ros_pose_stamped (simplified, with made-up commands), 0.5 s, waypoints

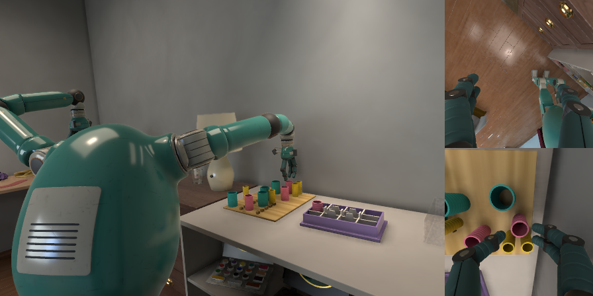R 603 -537 95, 1 -1 -100, 87 -50 1, 43, tips 0 -31 145, 12 29 146, -12 30 146. L 376 379 299, 0 0 -100, 0 -100 0, 126, tips 0 75 145, 12 -74 147, -12 -74 147. Base. Camera -668 -456 404, 98 18 -12, 17 -98 -7
right_pose: {position: {x: 0.6029, y: -0.5371, z: 0.0948}, orientation: {x: 0.866, y: 0.500, z: 0.003, w: 0.006}}
right_gripper: {position: 0.0431}
right_thumb: {thumb_x: 0.0000, thumb_y: -0.0307, thumb_z: 0.1454}
right_index: {index_x: 0.0115, index_y: 0.0295, index_z: 0.1462}
right_middle: {middle_x: -0.0115, middle_y: 0.0297, middle_z: 0.1464}
left_pose: {position: {x: 0.3764, y: 0.3791, z: 0.2994}, orientation: {x: -1.000, y: 0.000, z: 0.000, w: 0.000}}
left_gripper: {position: 0.1261}
left_thumb: {thumb_x: 0.0000, thumb_y: 0.0751, thumb_z: 0.1454}
left_index: {index_x: 0.0115, index_y: -0.0741, index_z: 0.1465}
left_middle: {middle_x: -0.0115, middle_y: -0.0741, middle_z: 0.1465}
base: {forward: 0.0000, left: 0.0000, turn_left: 0.000}

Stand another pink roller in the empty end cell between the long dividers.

right_pose: {position: {x: 0.6037, y: -0.5375, z: 0.0901}, orientation: {x: 0.868, y: 0.497, z: 0.003, w: 0.011}}
right_gripper: {position: 0.0412}
right_thumb: {thumb_x: 0.0000, thumb_y: -0.0287, thumb_z: 0.1454}
right_index: {index_x: 0.0115, index_y: 0.0276, index_z: 0.1462}
right_middle: {middle_x: -0.0115, middle_y: 0.0277, middle_z: 0.1464}
left_pose: {position: {x: 0.3761, y: 0.3787, z: 0.2997}, orientation: {x: -1.000, y: 0.000, z: -0.001, w: 0.000}}
base: {forward: -0.0001, left: 0.0000, turn_left: 0.000}
